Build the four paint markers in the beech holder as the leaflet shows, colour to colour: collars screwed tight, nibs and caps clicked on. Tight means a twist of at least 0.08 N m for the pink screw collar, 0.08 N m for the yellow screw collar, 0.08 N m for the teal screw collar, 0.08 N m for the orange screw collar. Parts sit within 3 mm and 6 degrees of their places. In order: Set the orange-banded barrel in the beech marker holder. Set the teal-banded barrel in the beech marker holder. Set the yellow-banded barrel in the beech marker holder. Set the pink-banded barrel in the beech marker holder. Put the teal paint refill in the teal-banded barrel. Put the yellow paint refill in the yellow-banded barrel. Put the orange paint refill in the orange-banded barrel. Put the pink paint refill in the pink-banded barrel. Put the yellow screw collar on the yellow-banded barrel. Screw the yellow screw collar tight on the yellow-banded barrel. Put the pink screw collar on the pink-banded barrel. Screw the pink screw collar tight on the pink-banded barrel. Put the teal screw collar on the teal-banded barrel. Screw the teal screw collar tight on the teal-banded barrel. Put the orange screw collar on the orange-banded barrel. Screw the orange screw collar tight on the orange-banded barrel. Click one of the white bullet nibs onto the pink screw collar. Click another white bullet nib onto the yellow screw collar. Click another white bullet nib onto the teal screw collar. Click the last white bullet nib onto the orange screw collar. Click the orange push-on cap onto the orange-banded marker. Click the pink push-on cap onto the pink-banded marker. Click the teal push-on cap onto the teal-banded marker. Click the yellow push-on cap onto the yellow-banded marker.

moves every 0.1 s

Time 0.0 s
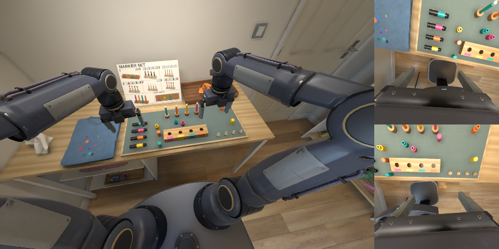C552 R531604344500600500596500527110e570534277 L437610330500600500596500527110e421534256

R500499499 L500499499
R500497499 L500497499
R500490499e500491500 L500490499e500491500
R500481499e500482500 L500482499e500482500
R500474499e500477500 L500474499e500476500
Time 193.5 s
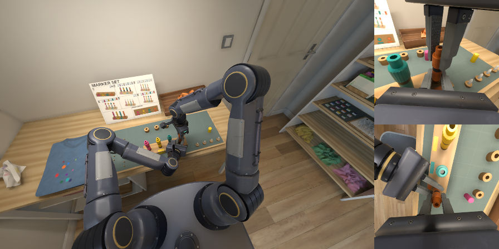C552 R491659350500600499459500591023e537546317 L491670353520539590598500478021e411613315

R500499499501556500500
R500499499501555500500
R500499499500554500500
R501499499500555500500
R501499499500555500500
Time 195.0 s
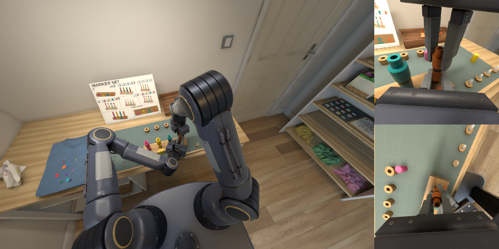C552 R491660350500600499555500417023e510543300 L491670353520539590598500479021e411613315

R501499499500556499500
R500499499500555499500
R500499499500555500500
R500499499501555500500
R501499499500556500500
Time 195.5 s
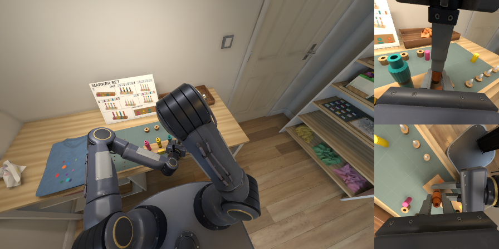C552 R491660350500600500460500408023e499547294 L491670353520539590598500479021e411613315

R501499499500556500500
R500499499500552500500
R500499499501533499500
hold
R501499500500503500500
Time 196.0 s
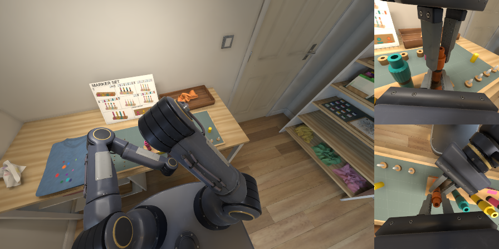C552 R491660350500600500416500446023e490551289 L491670353520539590598500478021e411613315

hold
hold
R501499499500500500521 L500499499500499500519
hold
hold
hold
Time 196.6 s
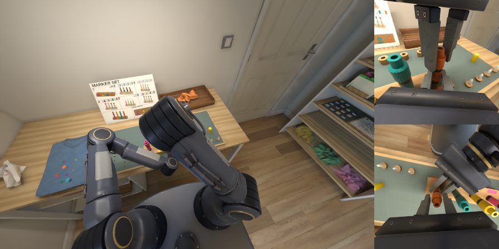C552 R491660350500600499415500447039e491551289 L491670353520539590598500479026e411613315

R500499499
hold
hold
hold
R501491499 L499497492
R501482499501500500486 L497493483
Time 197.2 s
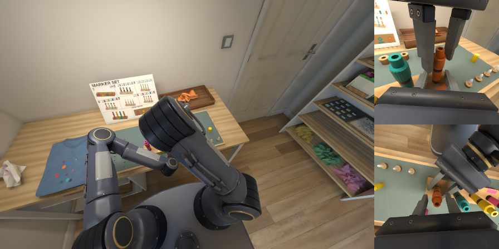C552 R491658350500600499415500447044e491551289 L491670352519539590598500479040e411613315

R500473499 L495490472500501500500
R502469499500497500500e507491488 L491489464500502501500
R509477498499485500500 L480492460499506501500
R518489497500472500500 L467496460497509501500e456482475
R521500498500459500500 L454498465496512501500e438471454
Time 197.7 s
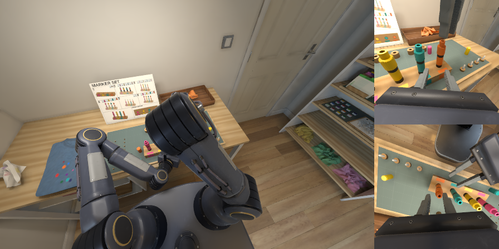C552 R495647350500600500428500431030e498544285 L482666334526541587596500471040e402608310

R519506498500451500500 L448500472496513501500
R518510498500447500500 L443501479496513502500
R517510497500446500500 L443501486496512502500
R517511498500446500500 L447499495497509501500
R516512498500446500500 L452498502497505501500
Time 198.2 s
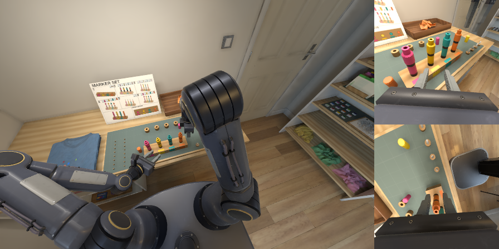C552 R504652349500600500513500401030e513539293 L454665326542547578588500452040e374583272

R516513498500447500500 L456493506493498502500
R516513498500447500500 L455489506487492502500
R516513498500446500500 L456487506479486503500
R514513499501447500500 L458488506473483504500
R512512499500454501500 L466488506474483503500
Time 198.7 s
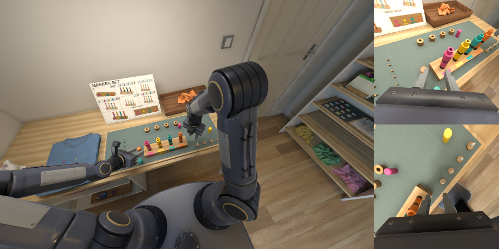C552 R511659348501600500589500454030e526539302 L431661329528569566594492468040e385557255

R510510499500462500500 L473488504478485502500
R509510498500466500500 L475488502480486502500
R509511498500469500500 L475487501480487502500
R510514498500471500500 L473485501479486503500e538481510
R509515499500475500500 L470484500477485503500
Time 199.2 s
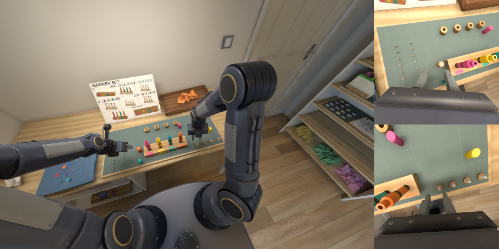C552 R516665348500600500599500514030e533541309 L417655330512591541599488497040e408540258

R507515499500485500500 L466482498473483504500
R505512499500494500500 L465479497473482504500
R502507498 L464477498477485504500
L466478498483490503500
R500499499 L475486498491495501500
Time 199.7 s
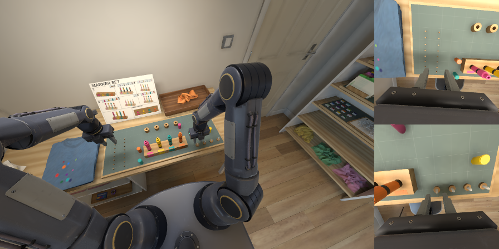C552 R518671347500600500596500528030e534544312 L399643330501600503596499527040e414540265

L484493499
L493497499
hold
hold
hold
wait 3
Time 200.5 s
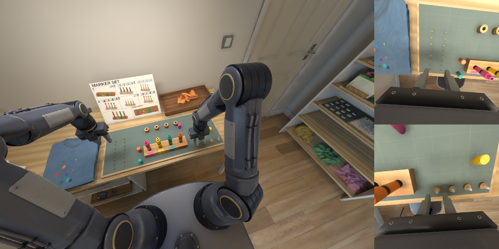C552 R518670348500600500596500528030e534544312 L395642330501600500596499528040e413541266

L501499500
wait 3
R501505500
R501511500
R501517500
R500518500
